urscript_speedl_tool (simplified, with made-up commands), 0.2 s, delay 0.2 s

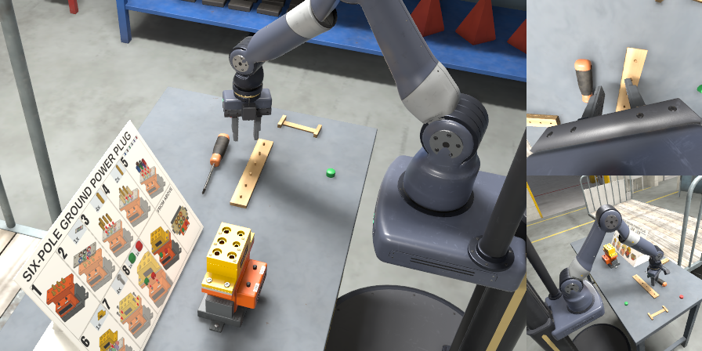R 0 1007 1244, 0 100 -1, 99 0 15, 39. Base. Camera 1893, 3 68 74, 100 -4 0

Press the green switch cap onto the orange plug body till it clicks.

speedl(in_tool([-0.119, 0.152, 0.010, 0.01, 0.01, -1.00]), a=5)
rq_move(164)
set_base([0.000, 0.000, 0.00])
